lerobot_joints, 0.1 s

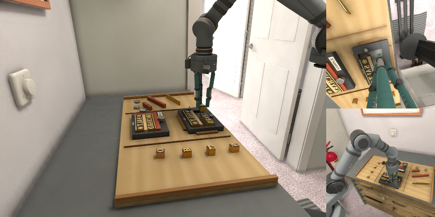R joints -4 26 40 100 -12 47 12, 578 -134 879, 0 0 -100, -72 -69 0, 31. Torso joints 755. Base. Camera 653 690 1182, 10 -92 -37, -100 -9 -3
{"j1.pos": -4.1, "j2.pos": 25.9, "j3.pos": 40.2, "j4.pos": 99.6, "j5.pos": -12.5, "j6.pos": 46.7, "j7.pos": 12.4, "grip.pos": 24, "t1.pos": 755.4, "forward.pos": 0.0, "left.pos": 0.0, "turn_left.pos": 0.0}

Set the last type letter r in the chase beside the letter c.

{"j1.pos": -4.0, "j2.pos": 25.8, "j3.pos": 40.8, "j4.pos": 98.9, "j5.pos": -12.5, "j6.pos": 46.8, "j7.pos": 12.8, "grip.pos": 21, "t1.pos": 755.4, "forward.pos": 0.0, "left.pos": -0.2, "turn_left.pos": 0.0}
